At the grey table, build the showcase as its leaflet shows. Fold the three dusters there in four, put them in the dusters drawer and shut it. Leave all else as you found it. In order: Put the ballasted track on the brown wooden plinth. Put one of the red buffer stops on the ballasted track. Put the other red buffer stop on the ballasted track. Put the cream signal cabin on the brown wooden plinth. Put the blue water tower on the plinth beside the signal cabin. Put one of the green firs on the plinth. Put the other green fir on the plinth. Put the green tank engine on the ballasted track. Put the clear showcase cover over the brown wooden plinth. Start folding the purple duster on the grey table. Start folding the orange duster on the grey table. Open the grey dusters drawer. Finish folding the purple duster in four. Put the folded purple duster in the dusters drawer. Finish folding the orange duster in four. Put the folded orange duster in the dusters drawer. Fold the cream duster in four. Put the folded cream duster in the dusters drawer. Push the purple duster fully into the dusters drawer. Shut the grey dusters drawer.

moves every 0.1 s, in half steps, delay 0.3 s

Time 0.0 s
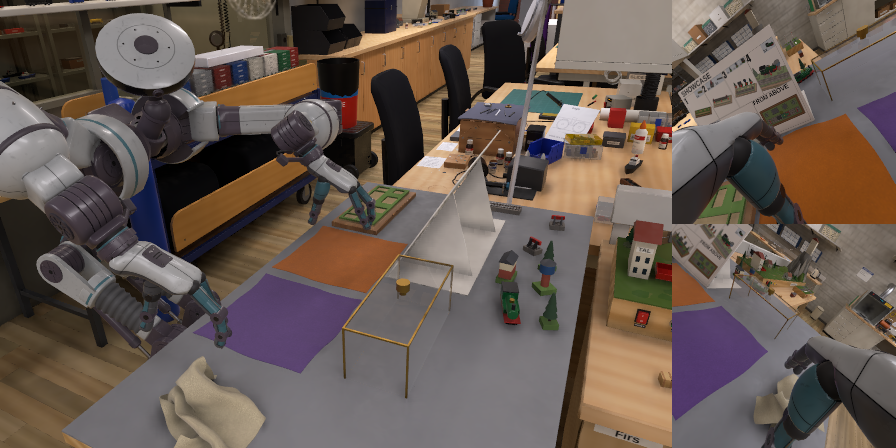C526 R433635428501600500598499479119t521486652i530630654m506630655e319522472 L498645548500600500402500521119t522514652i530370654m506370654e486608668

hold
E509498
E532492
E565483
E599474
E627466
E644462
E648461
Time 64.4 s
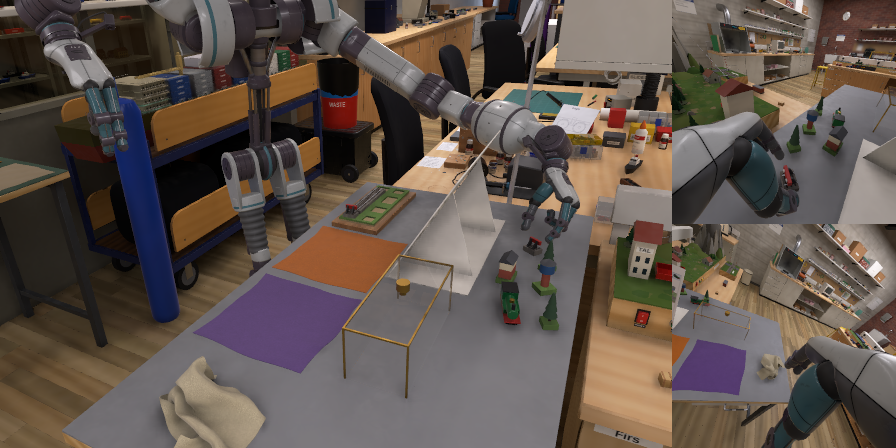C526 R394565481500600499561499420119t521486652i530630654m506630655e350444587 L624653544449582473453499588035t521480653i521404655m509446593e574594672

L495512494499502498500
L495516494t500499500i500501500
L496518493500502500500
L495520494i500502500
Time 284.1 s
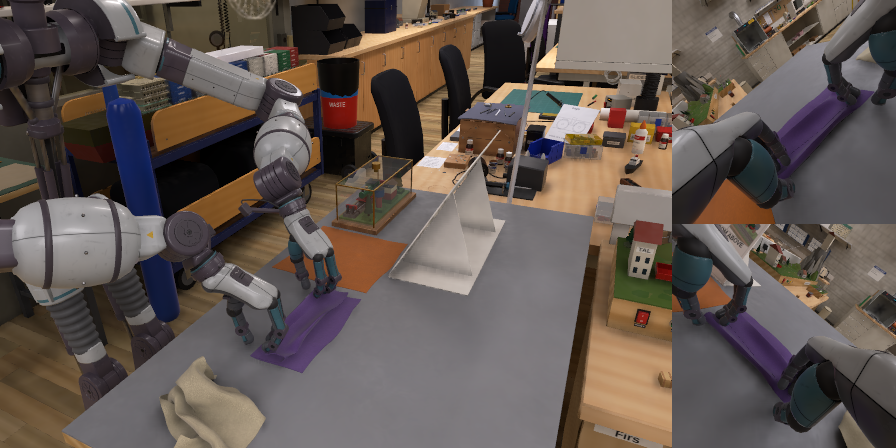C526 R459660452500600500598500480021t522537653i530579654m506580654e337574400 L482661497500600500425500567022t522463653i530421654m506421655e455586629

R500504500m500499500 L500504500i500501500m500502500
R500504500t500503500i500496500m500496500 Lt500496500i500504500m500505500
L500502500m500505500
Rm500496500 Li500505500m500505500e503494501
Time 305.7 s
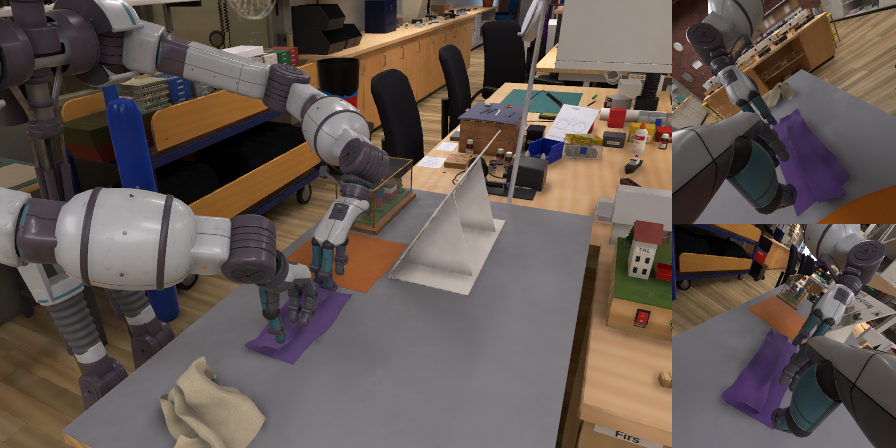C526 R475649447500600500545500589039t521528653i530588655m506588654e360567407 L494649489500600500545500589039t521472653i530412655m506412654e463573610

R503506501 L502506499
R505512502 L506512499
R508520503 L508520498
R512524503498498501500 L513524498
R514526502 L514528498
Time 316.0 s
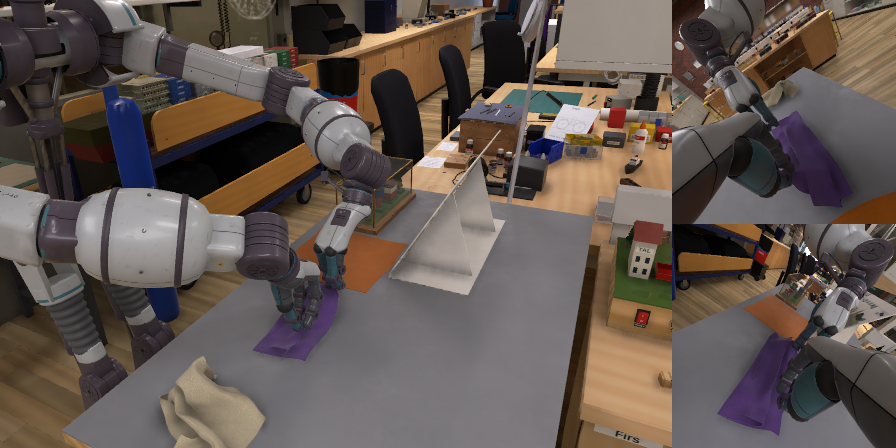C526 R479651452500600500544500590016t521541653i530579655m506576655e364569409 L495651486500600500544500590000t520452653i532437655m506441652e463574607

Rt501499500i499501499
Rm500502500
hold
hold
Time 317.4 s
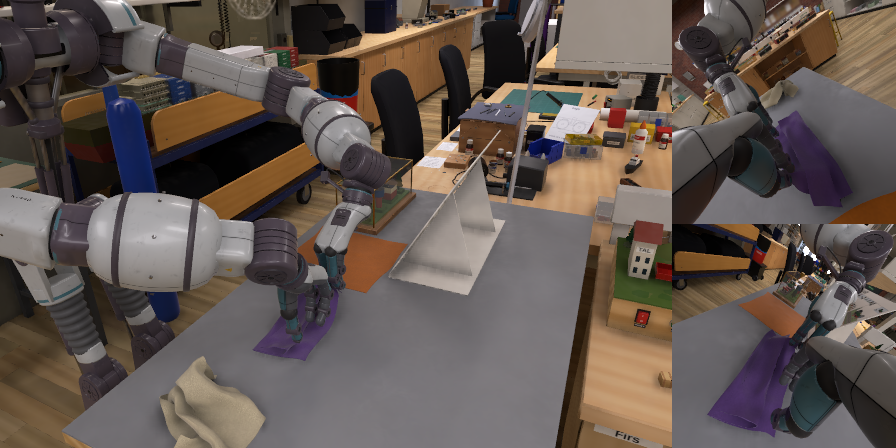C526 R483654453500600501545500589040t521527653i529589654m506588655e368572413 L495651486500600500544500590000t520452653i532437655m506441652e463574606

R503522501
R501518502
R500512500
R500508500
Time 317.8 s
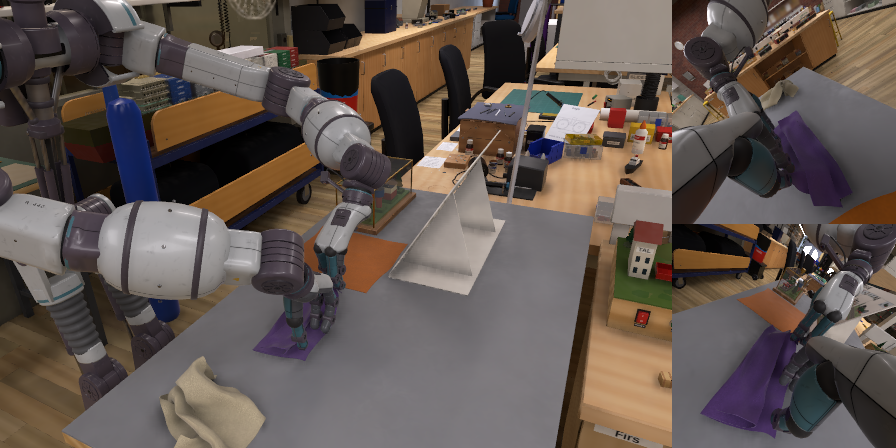C526 R484660453500600501545500589040t521527653i529589654m506588655e370575415 L495651486500600500544500590000t520452653i532437655m506441652e463574606

hold
hold
hold
hold
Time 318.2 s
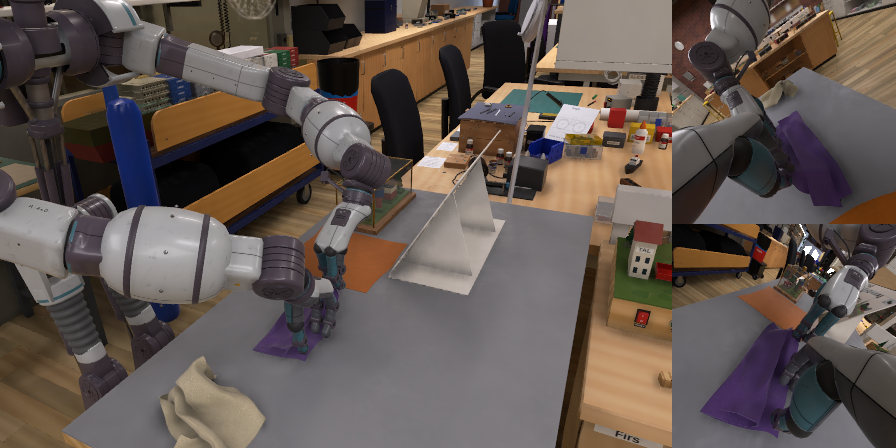C526 R484661453500600500545500589040t521527653i529589654m506588655e370576416 L495651486500600500544500590000t520452653i532437655m506441652e463574607

hold
hold
R502498499
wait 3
R498502501
R498504501
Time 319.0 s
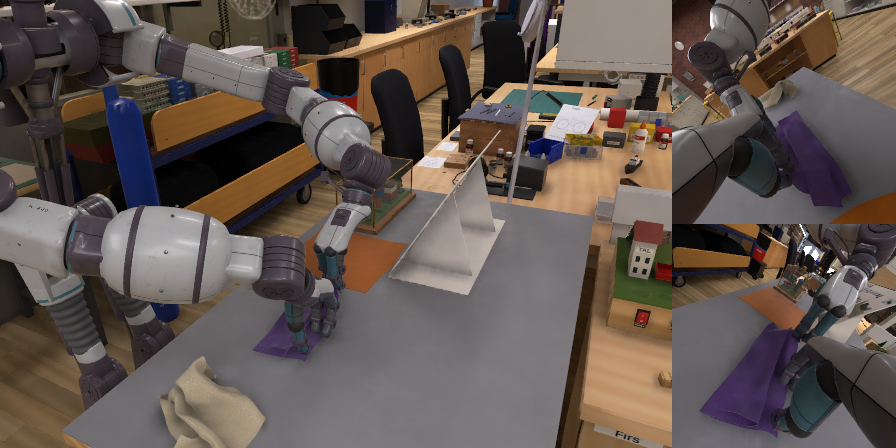C526 R485661453500600500545500589040t521527653i529589654m506588655e370575416 L495651486500600500544500590000t520452653i532437655m506441652e463574606

R500508500
R500510500
R500512500
hold
R499510498i501500500
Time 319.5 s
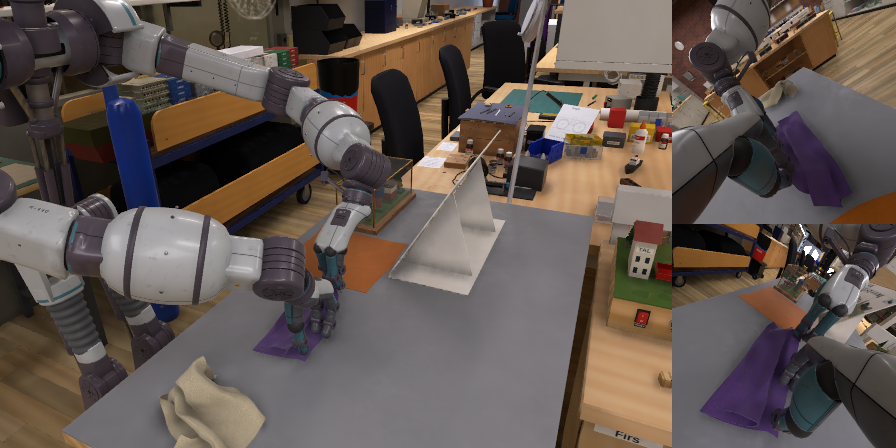C526 R485661453500600500545500589040t522527653i529588654m506588655e370576416 L495651486500600500544500590000t520452653i532437655m506441652e463574606

Rt500501500
R499508498
Ri500500501
hold
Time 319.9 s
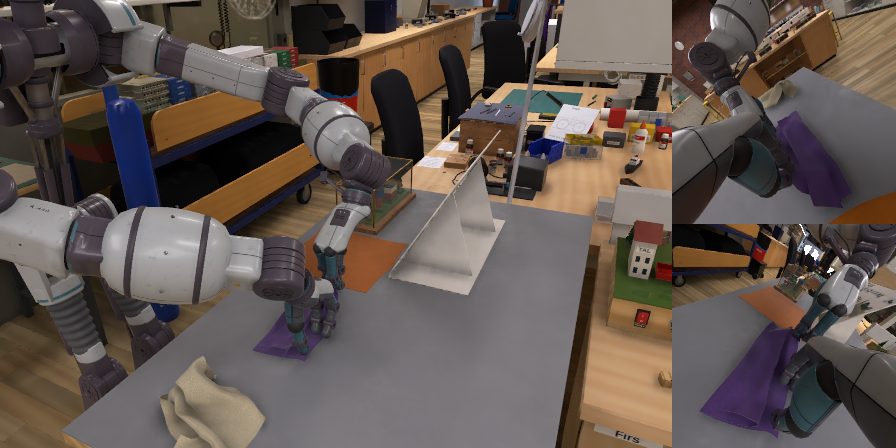C526 R485661453500600500545500589040t522527653i530588654m506588655e370576416 L495651487500600500544500590000t520452653i532437655m506441652e463574606

Rt499501500
hold
hold
Rt500503500i500495500m500496500
Rt500505500i500494500m500495500
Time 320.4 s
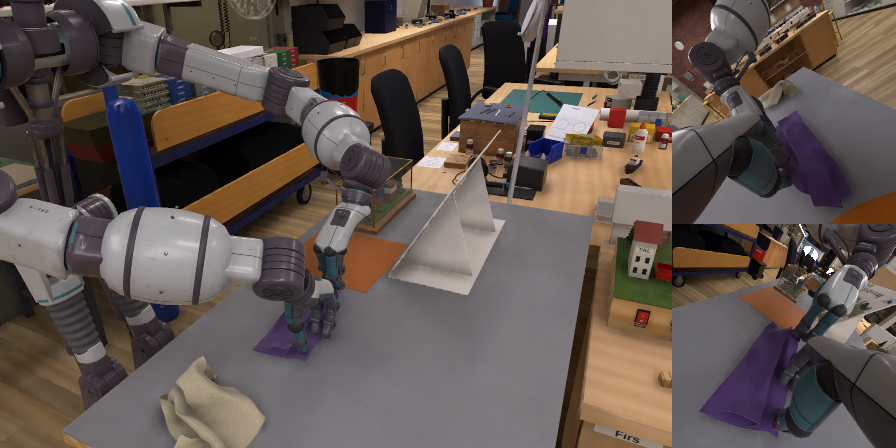C526 R485661453500600501545499589039t521528653i530588655m506588655e370576416 L495651487500600500544500590000t520452653i532437655m506441652e463574606

R500508500i500493500m500495500
R499508498t500505500i500493499m500495500
Rt500504500i500493499m500495500
Rt500504500i500493500m500495500
Rt500504500m500495500
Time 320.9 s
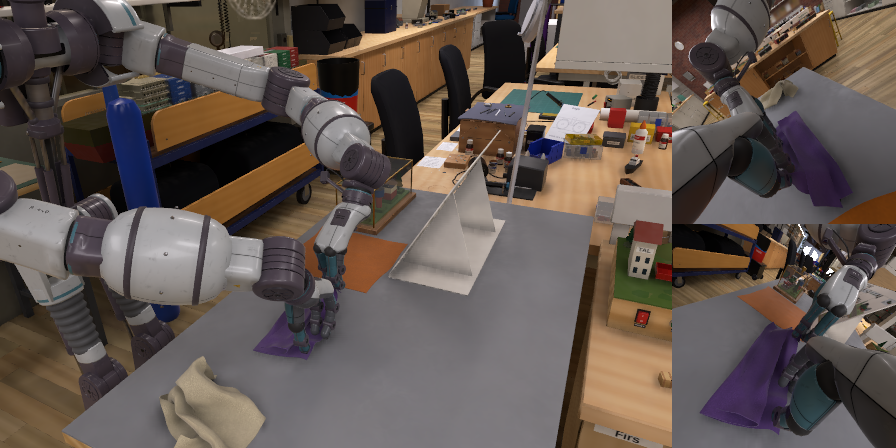C526 R485661453500600501545499589031t521532653i530583655m506583655e370576416 L495651487500600500544500590000t520452653i532437655m506441652e463574606

Rt500505500i500494500m500495500
Rt500505500i500492499m500495500
Rt500505500i500497499m500495500
Rt500505500m500495500
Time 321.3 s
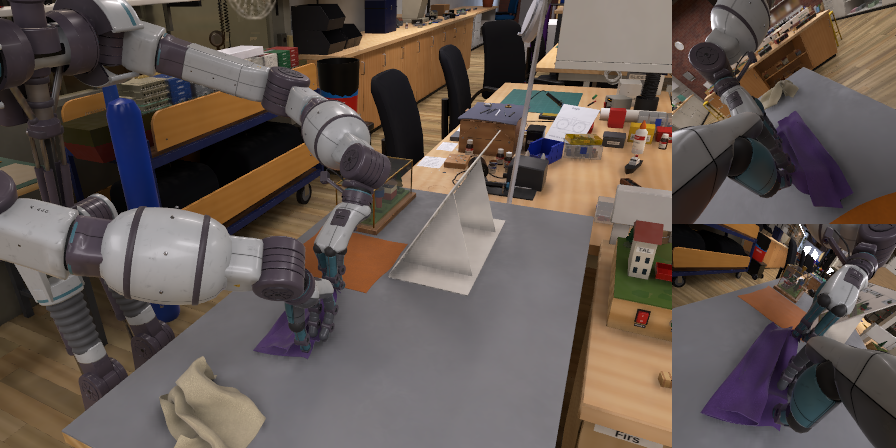C526 R485661453500600501545499589020t521536653i530578655m506577655e370576416 L495651486500600500544500590000t520452653i532437655m506441652e463574606

Rt500505500m500495500
R499510498t500505500m500494500
Rt500505500m500494500
R498508501t500506500m500494500
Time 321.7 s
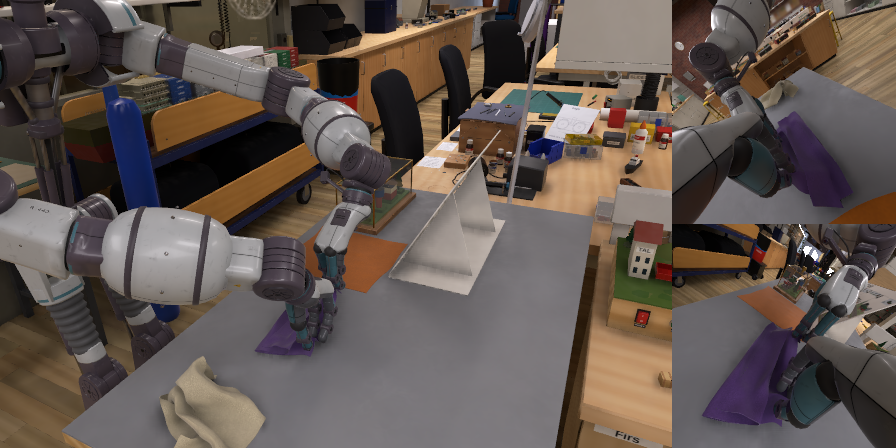C526 R485661453500600501545499589010t522542653i530575655m506571655e370576416 L495651486500600500544500590000t520451653i532437655m506441652e463574606

Rt500506500m500494500
Rt500506500i500499500
R500510500t500503499m500498499
Rt501510497i500494499m501495498
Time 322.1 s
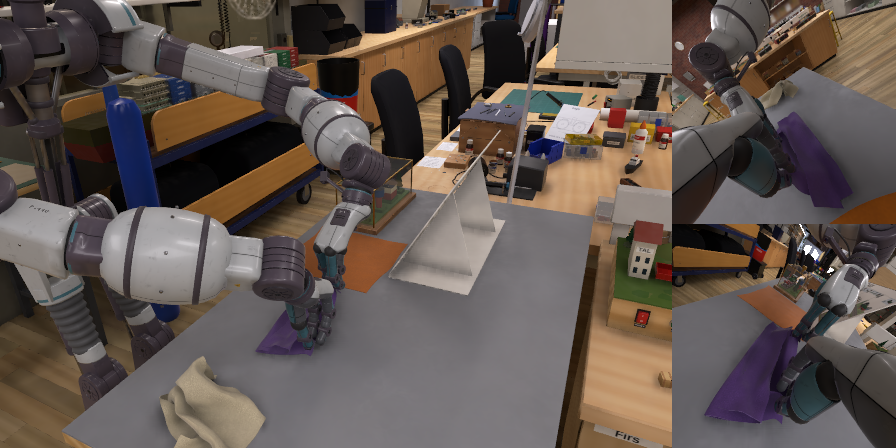C526 R484661453500600500545500589003t521546654i530575655m506564655e370576416 L495651486500600500544500590000t520451653i532437655m506441652e463574606

Rt501517494i500489497m501493496
R500508500t502521493i499487496m501492496
hold
hold
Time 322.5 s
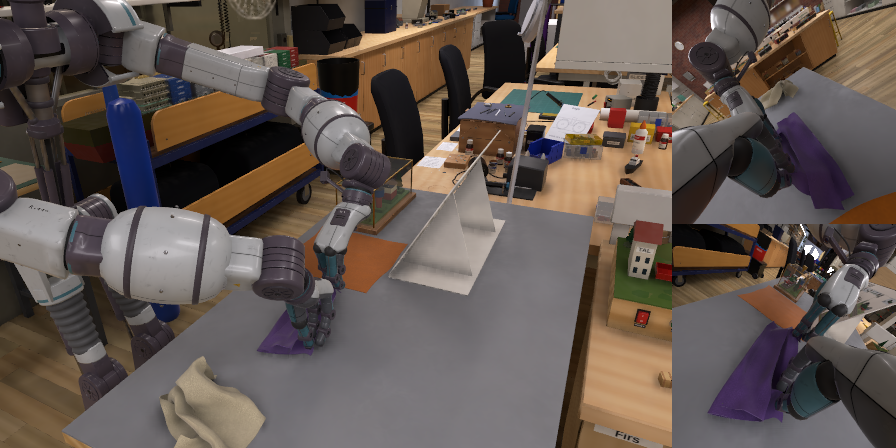C526 R485661453500600500545500589000t522549654i530572654m506562655e370576416 L495651487500600500544500590000t520451653i532437655m506441652e463574606

hold
hold
hold
R498502501 L502500499
R496496500 L503498501
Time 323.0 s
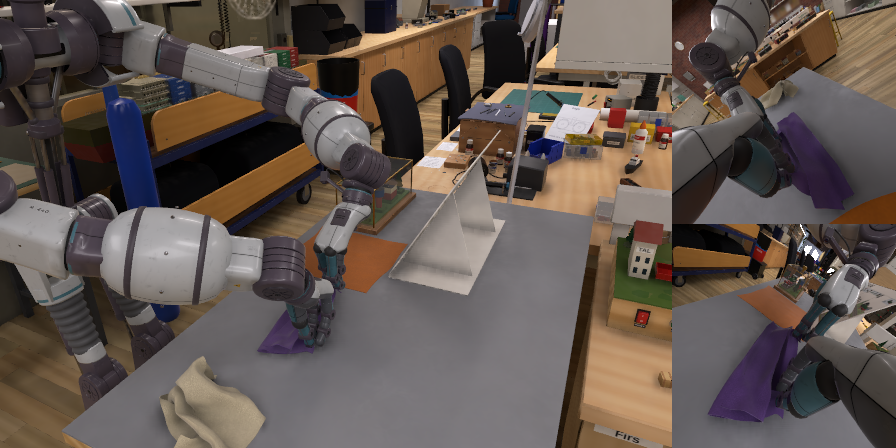C526 R485661453500600500545499589000t523552653i530572654m506562655e370576416 L495651486500600500544500590000t520451653i532437655m506441652e463574607

R496486500 L503496501
R496476500 L503494501
R495472503 L502492499
R493472503 L502494499
R495470503 L502494499500502500500
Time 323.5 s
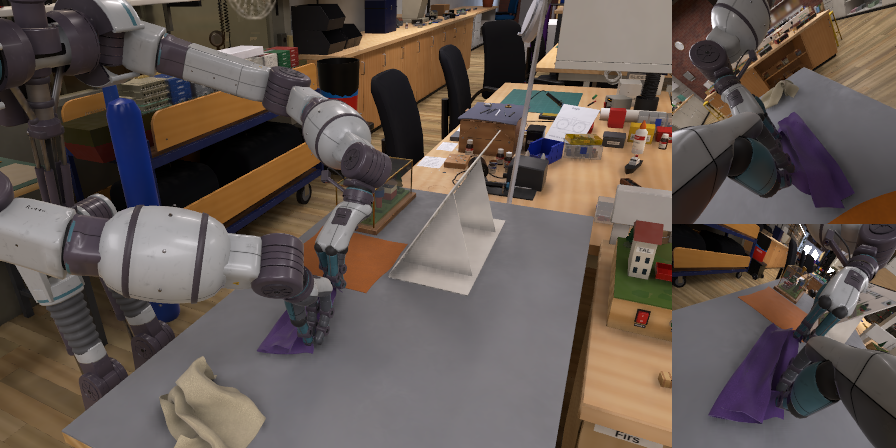C526 R484658453500600500545500589000t523552653i530572654m506562655e369575415 L496650486500600500544500590000t520451653i532437655m506441652e463574607

R496470502 L502494499
R496472500 L502494499
R496474500e498480492 L502494499
R496480502e499482494 L503496501
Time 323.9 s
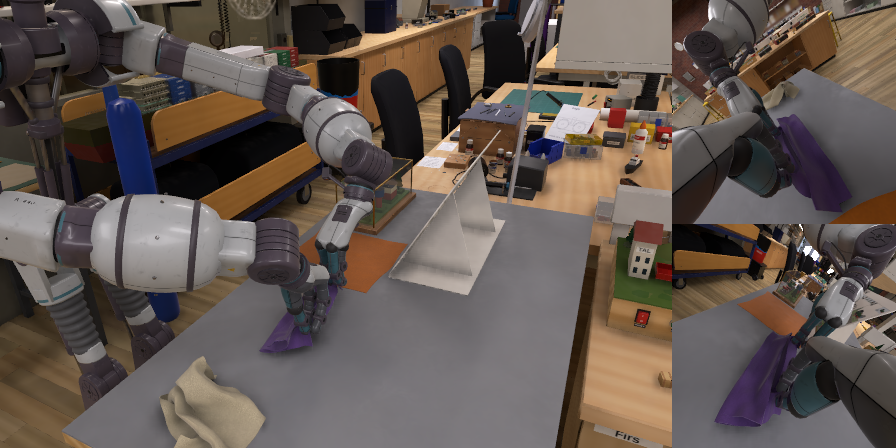C526 R483652454500600500545500589000t523552653i530572654m506562655e367572413 L496648486500600500545500589000t520451653i532437655m506441652e464573606

R498484501e500488496 L503496501
R496494502e501498497
Re502500499
R500498500500498500500
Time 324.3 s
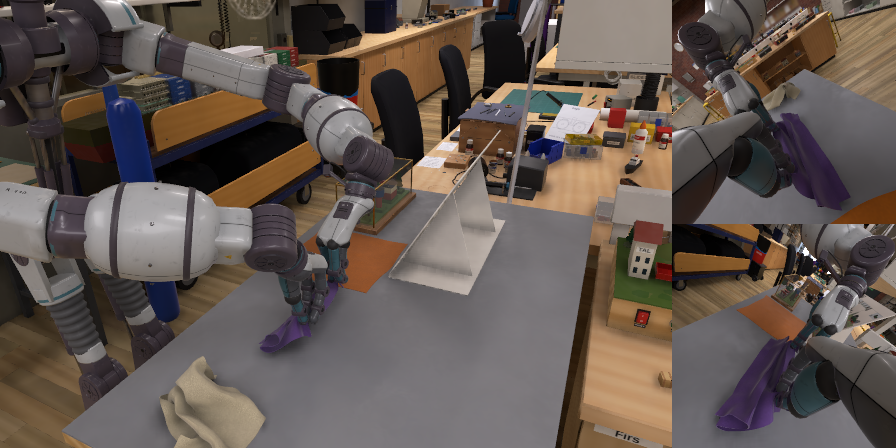C526 R482647454500600500545500589000t523552653i530572654m506562655e366569411 L497647486500600500545500589000t520451653i532437655m506441652e464572606

hold
hold
R500502500
hold
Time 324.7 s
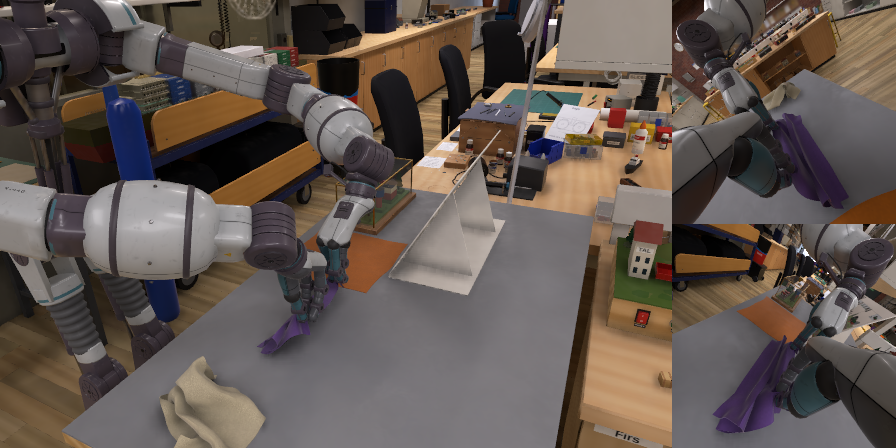C526 R482647454500600500544500590000t523552653i530572654m506562655e366569411 L497647486500600500545500589000t520451653i532437655m506441652e464572606

hold
R496492500 L497490499
R493478499 L493478499
R488462499 L490462498
R486454498 L487454500
R482448500 L484448499e508472512
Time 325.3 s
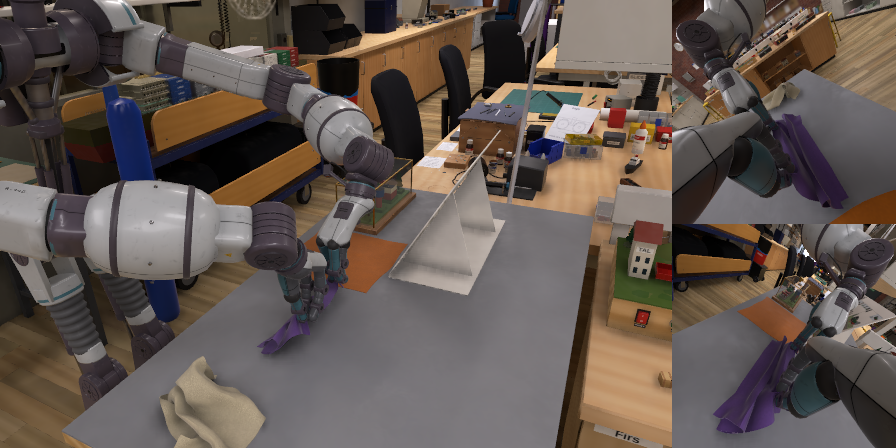C526 R481646454500600500544500590000t523552653i530572654m506562655e366568410 L497646486500600500545500589000t520451653i532437655m506441652e464572607

R484442499498502501500 L486442498e510468511
R484440499 L485440496e509468509
R484442499501500502500 L485442496e506472508
R483440497 L486442498e507474510
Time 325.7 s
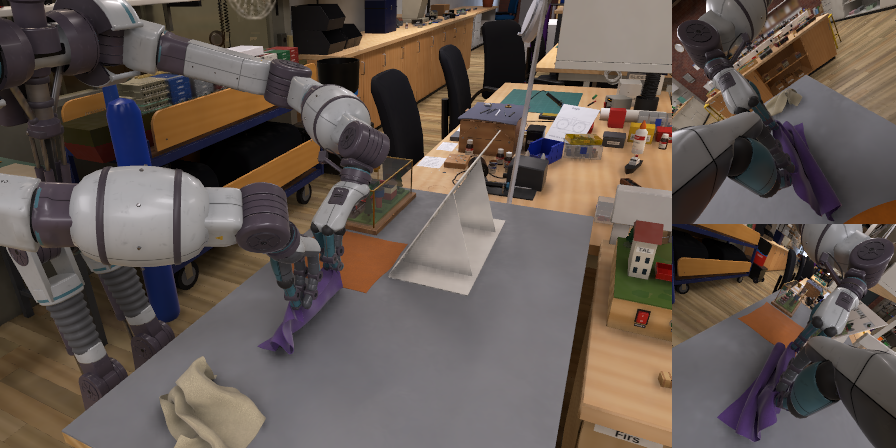C526 R479636453500600500545500590000t523552653i530572654m506562655e362563406 L494636486500600500545500589000t520451653i532437655m506441652e465566609

R484438499 L484438499e507472510
R483442501 L483442501501500502500e505474511
R483438501 L485440501e504472509
R483438501 L486438502e504472509
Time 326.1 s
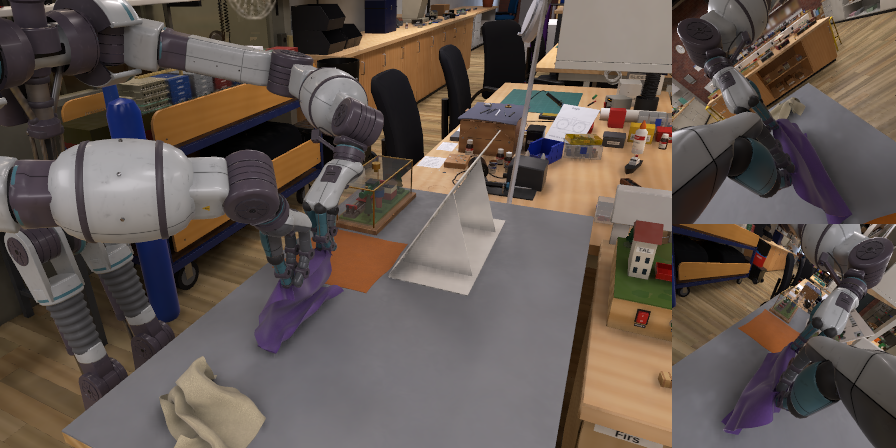C526 R475623453500600500545500589000t523552653i530572654m506562655e359557403 L491624485501600500545500589000t520451653i532437655m506441652e467561612

R483440501 L484442503e504474509
R483444501 L484442503e504472509
R485440501 L483442501
R485444501 L483444501
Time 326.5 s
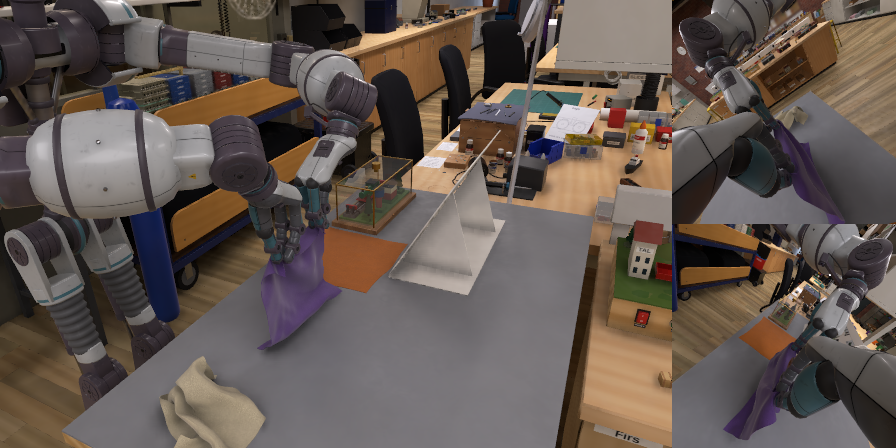C526 R472611453500600500545500589000t523552653i530572654m506562655e355551400 L488612486500600500545500589000t520451653i532437655m506441652e468555614

R485448501e489472492 L486450502
R489458501 L489458501
R494468501 L494468501
R496486502
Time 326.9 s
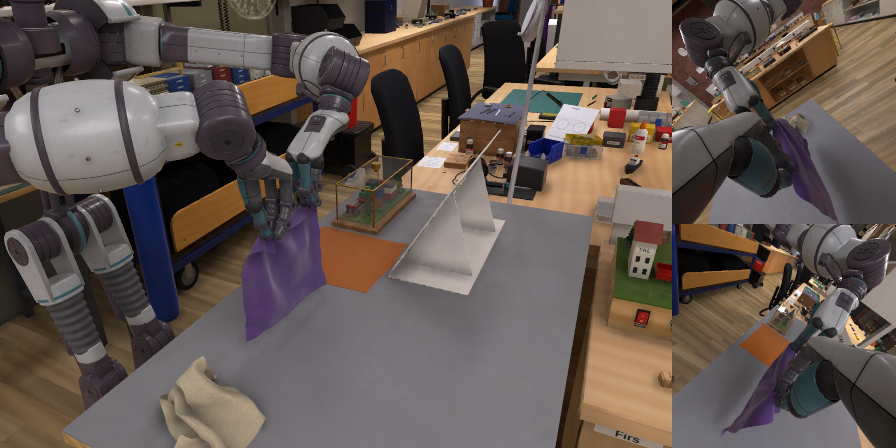C526 R468599454500600500545500589000t523552653i530572654m506562655e352546398 L484600486500600500545500589000t520451653i532437655m506441652e468550615

R499496498 L500496500
L500500500
hold
hold
